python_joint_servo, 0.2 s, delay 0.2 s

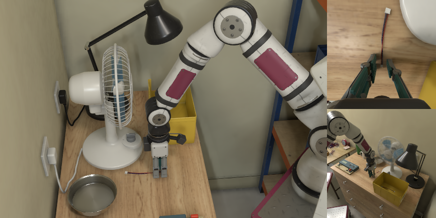R joints -8 45 19 110 -29 30 1, 751 187 18, 0 0 -100, 72 -69 0, 26. Torso joints 363. Camera 80 949 1105, 50 -59 -63, -77 -64 -1
arm.servo_j([-0.137, 0.790, 0.333, 1.916, -0.499, 0.518, 0.011])
arm.gripper.move(0.026)
torso.move(0.363)

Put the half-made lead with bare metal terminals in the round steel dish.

arm.servo_j([-0.150, 0.796, 0.320, 1.918, -0.509, 0.506, 0.023])
arm.gripper.move(0.000)
